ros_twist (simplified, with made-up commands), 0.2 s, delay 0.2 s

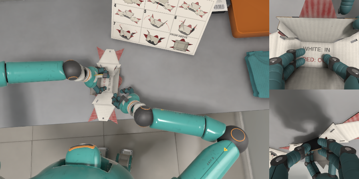R 406 -71 876, 44 46 -77, -78 62 -8, 14, tips 0 -16 145, 12 15 146, -12 15 146. L 467 9 841, 7 -38 -92, -100 -2 -7, 38, tips 0 28 146, 12 -27 147, -12 -27 147. Base. Camera 242 -149 1772, 21 2 -98, 8 -100 0

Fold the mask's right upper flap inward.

right_twist: {linear: {x: -0.014, y: 0.002, z: -0.010}, angular: {x: 0.65, y: 0.67, z: -1.15}}
right_gripper: {position: 0.014}
right_thumb: {thumb_x: 0.000, thumb_y: 0.000, thumb_z: 0.000}
right_index: {index_x: 0.000, index_y: 0.000, index_z: 0.000}
right_middle: {middle_x: 0.000, middle_y: 0.000, middle_z: 0.000}
left_twist: {linear: {x: 0.000, y: 0.000, z: 0.000}, angular: {x: 0.00, y: 0.00, z: 0.00}}
left_gripper: {position: 0.046}
left_thumb: {thumb_x: 0.000, thumb_y: 0.003, thumb_z: -0.005}
left_index: {index_x: 0.000, index_y: 0.000, index_z: 0.000}
left_middle: {middle_x: 0.000, middle_y: 0.000, middle_z: 0.000}
cmd_vel: {linear: {x: 0.000, y: 0.000}, angular: {z: 0.00}}
